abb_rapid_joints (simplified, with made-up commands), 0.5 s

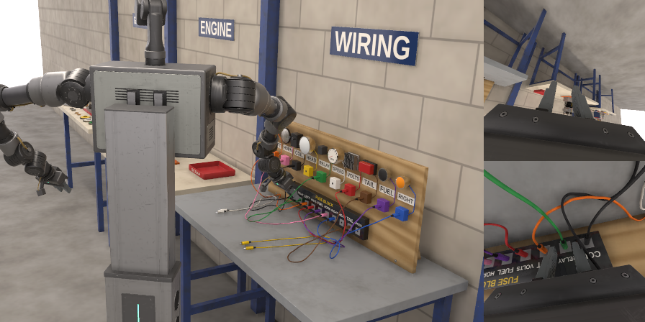R joints 75 20 -136 57 -48 -26 -166, 646 -437 83, 38 -52 -77, 81 59 0, 30. L joints 19 83 -84 110 20 -14 70, 383 487 137, 69 -18 -71, 26 97 0, 30. Torso joints 937. Base. Camera -1596 -484 865, 95 12 -27, 13 -99 3
T_ROB_R: MoveAbsJ [75.3,20.0,-136.3,56.6,-47.7,-26.4,-166.1], v10, fine, tool0;
T_ROB_R: g_MoveTo 30.3;
T_ROB_L: MoveAbsJ [18.8,83.5,-84.4,110.1,20.0,-14.4,69.9], v10, fine, tool0;
T_ROB_L: g_MoveTo 29.7;
Set_torso [937.3];
Set_base [0.0,0.0,0.0];

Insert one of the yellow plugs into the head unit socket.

T_ROB_R: MoveAbsJ [81.8,19.6,-130.2,80.3,-68.9,-35.2,-143.6], v300, fine, tool0;
T_ROB_L: MoveAbsJ [18.9,83.5,-84.4,110.1,19.9,-14.5,69.9], v10, fine, tool0;
Set_base [0.1,0.0,0.0];
